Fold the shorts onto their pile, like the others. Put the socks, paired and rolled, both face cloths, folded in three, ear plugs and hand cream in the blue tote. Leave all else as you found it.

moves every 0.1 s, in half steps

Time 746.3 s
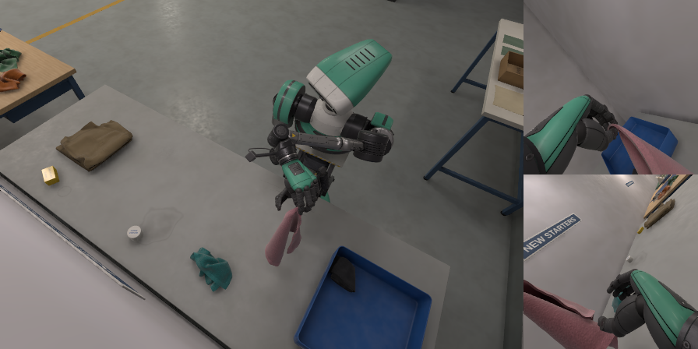C555 R538736375466499406406500534046t515516625i521577626m504578626r487578622l473580610e539775473 L536673342523585452463553576000t515458623i521442626m504445624r488448622l473446609e599665397

R500500500500502500500 L501500502
hold
hold
hold
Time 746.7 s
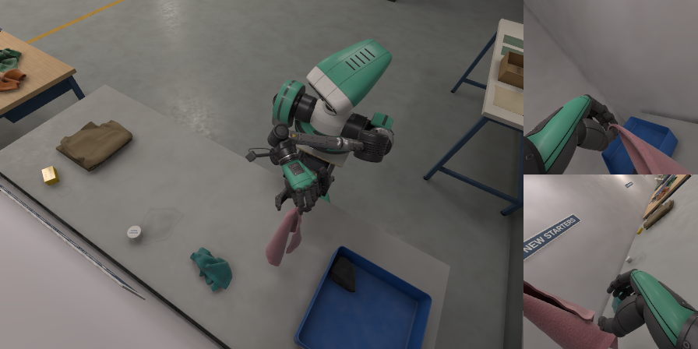C555 R538737375465499406406500535046t515516625i521577626m504578626r487578622l473580610e539775473 L537673342523585452463553576000t515458623i521442626m504445624r488448622l473446609e599665396

hold
hold
hold
hold
hold
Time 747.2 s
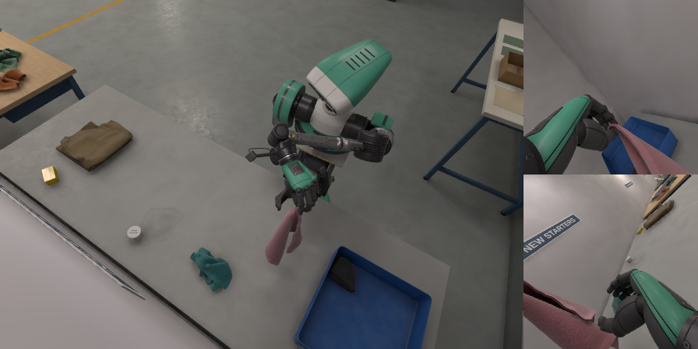C555 R538736375465499406406500535046t515516625i521577626m504578626r487578622l473580610e539775473 L537673342523585452463553576000t515458623i521442626m504445624r488448622l473446609e599665396

hold
hold
hold
hold
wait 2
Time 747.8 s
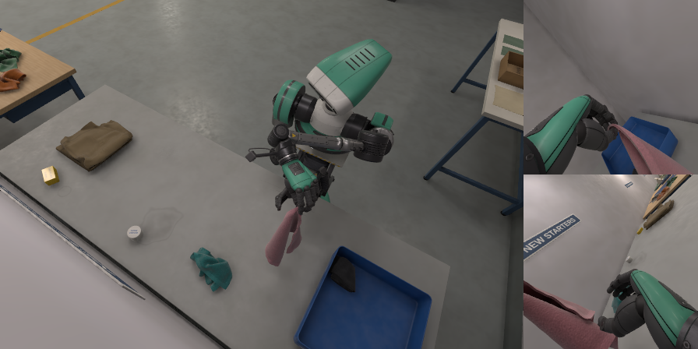C555 R538736375465499406406500535046t515516625i521577626m504578626r487578622l473580610e539775473 L537673342523585452463553576000t515458623i521442626m504445624r488448622l473446609e599665396

hold
hold
hold
hold
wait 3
